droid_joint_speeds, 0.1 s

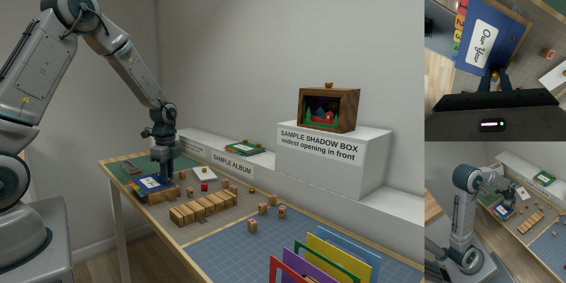R joints -23 28 -2 115 3 37 75, 479 165 64, 0 1 -100, 83 56 0, 20. Torso joints 474. Base. Camera 197 -605 408, 50 83 -26, 85 -52 -2

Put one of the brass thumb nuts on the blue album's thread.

[-0.50, 0.03, -0.59, 0.01, 0.40, 0.01, 1.78, 1.00, 0.000, 0.000, 0.000, 0.00]
